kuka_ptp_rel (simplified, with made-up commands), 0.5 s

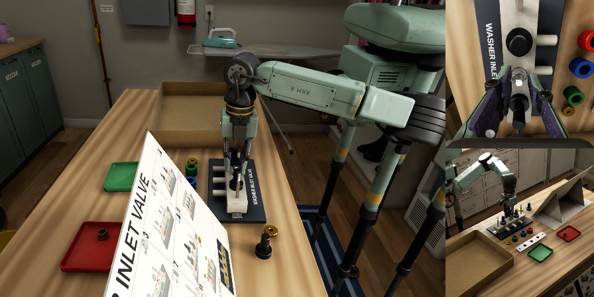R joints -94 109 74 113 66 96 67, 575 231 961, 0 0 -100, 100 0 0, 24. Torso joints 611. Base. Camera 638 844 1383, -4 -85 -52, -100 2 4

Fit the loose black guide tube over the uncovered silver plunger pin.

PTP_REL {A1 -1.45, A2 2.03, A3 -4.12, A4 -2.89, A5 -3.23, A6 3.75, A7 2.20}
GRIP(30.2)
